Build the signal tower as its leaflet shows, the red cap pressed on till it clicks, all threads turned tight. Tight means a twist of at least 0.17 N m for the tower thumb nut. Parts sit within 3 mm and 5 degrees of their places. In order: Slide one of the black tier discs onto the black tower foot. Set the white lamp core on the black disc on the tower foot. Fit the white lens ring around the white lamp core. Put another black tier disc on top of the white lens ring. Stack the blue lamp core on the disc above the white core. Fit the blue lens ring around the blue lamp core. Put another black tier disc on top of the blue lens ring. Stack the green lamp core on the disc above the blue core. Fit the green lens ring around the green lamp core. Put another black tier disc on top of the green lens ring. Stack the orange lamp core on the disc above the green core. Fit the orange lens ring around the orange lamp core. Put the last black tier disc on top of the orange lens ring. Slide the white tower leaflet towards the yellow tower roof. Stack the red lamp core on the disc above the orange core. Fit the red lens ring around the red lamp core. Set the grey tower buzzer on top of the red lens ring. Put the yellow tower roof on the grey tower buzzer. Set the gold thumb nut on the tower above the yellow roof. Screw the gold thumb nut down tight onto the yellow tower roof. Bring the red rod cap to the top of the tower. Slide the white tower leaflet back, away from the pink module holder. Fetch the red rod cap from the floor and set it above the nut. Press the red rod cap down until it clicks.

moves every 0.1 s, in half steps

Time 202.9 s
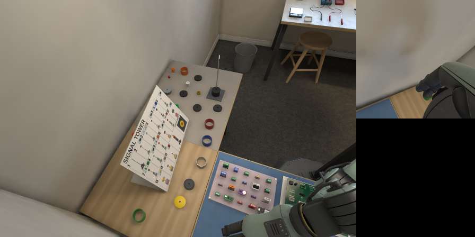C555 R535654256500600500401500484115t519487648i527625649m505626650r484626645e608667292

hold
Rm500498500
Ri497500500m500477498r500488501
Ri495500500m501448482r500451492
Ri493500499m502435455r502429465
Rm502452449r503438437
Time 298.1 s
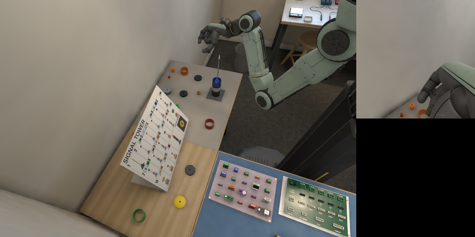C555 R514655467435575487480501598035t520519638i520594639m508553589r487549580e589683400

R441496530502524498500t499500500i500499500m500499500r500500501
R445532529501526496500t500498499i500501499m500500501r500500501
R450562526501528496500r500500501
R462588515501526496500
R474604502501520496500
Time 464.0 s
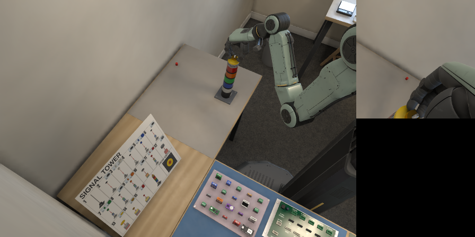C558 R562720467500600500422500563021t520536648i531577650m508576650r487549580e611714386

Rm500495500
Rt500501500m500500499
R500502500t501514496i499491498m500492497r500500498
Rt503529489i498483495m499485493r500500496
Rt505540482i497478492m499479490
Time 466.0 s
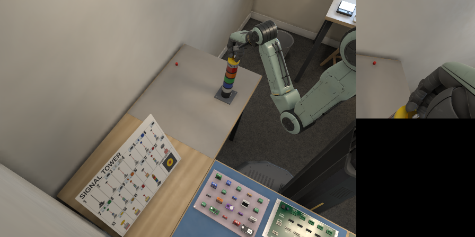C558 R562720467500600500473500596012t517540648i531572649m508572650r486552567e611714381

R500500500500536500500t507530488i497488495m499485493
R501500502500536500500t508533486i497485494m499483492
R499500503500534500500i497486494
R500500500499534498500t508530488i497487495m499485493
R501500502499528498500t508533486i497486495m499483492
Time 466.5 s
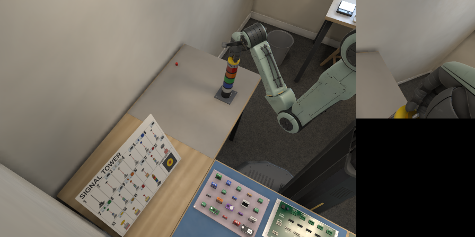C558 R562720467500600500506500600012t517541648i531572649m508572649r486552567e608714382

Rt509537483i496483494m499481491
Rt510539482i496483493m499481491
hold
R501500502i496482493
R501500502500506500500
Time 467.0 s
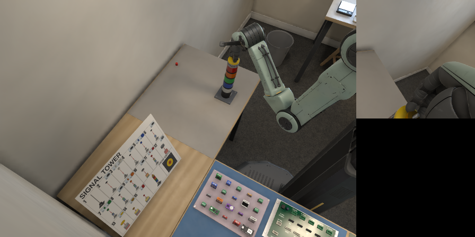C558 R562720467500600500509500600011t518541648i531571649m506571649r486552567e607714382

R501500502500518500500
R501500502500526500500
R501500502500528500500
R501500502500522500500
hold
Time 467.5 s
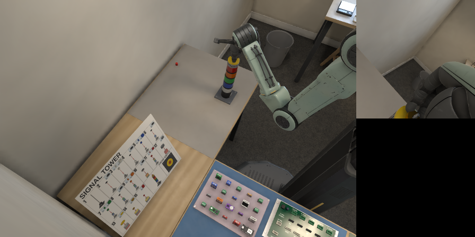C558 R561720467500600501529499596011t517541648i531571649m506571649r486552567e604713384

hold
R501500502497498499500t508530488i497486495m501486494
R501500502497496499500t503511497i499495498m500495498
R501500502500494500500t500499500i500501500m499500500
R500500500500494500500m499500500
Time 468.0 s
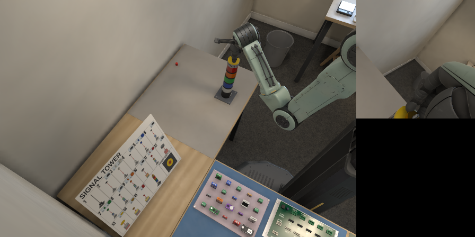C558 R561720467500600500526500597015t517538648i531573650m506572650r486552567e604713385

R500500500500494500500i500501500m500501500
R500500500500492500500t500500499i500501500m500501500
R502500499500482500500t500498500i500503500m500503500
R502500499500470500500t500497500i500504500m500505500
R502500499500464500500t500497500i499504500
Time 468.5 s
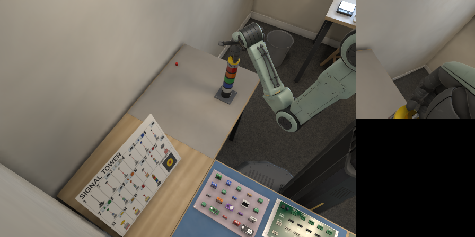C558 R562720467501600500508500600021t517536648i531576650m506576650r486552567e606714383

R501500502501464502500i500502500m500502500r500500501
R500500500501464502500t501499500m501500500r500498506
R500500500500464500500t502500500m502500500r500499507
R500500500500464500500t502500501r500499506
R500500500500464500500r500499506
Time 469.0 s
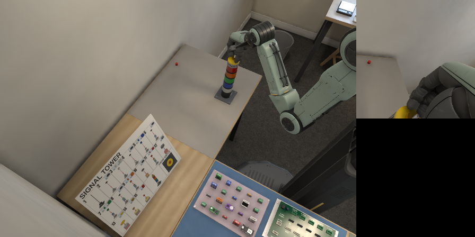C558 R562720467500600500474500596024t519534648i531578650m508577650r486550574e610714381

R502500499500464500500r500499505
R502500499501464502500r500499505
R500500500498464501500r500499503
R501500502498464501500
R501500502500464500500
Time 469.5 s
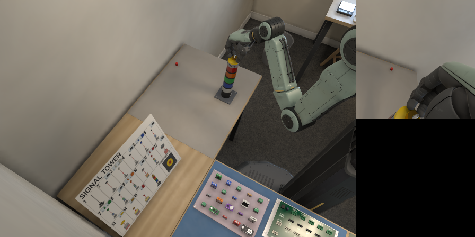C558 R562720467500600500442500581024t519535649i531578650m508577650r487548580e611714382

R502500499500464500500
R500500500500464500500
R501500502500466500500
R501500502500480500500
hold
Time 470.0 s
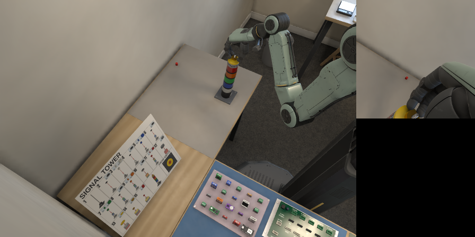C558 R562720467500600500422500563024t519535649i531578650m508577650r487548580e611714386

hold
hold
hold
Rt500502500i499499500m500499500
Rt500506500i499496500m500495500
R499500498
